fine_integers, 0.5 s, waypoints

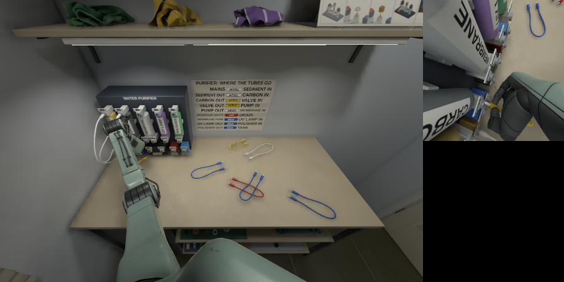R 769 -418 143, 78 -10 -62, -61 -31 -72, 0, tips 19 43 128, 24 68 132, 8 54 75, -14 52 67. Base. Head -63 43. Camera 66 -73 758, 33 -66 -68, -89 -45 0
76943,-41764,14261,-19845,15078,-10528,0,1876,4338,12778,2448,6752,13162,832,5445,7509,-1418,5225,6744,0,0,0,-11079,7491

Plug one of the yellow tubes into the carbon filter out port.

74396,-38620,14311,-20383,14799,-10401,0,2702,6571,11408,3010,4381,11410,834,5443,7519,-1417,5222,6752,3,0,-2,-11053,7491
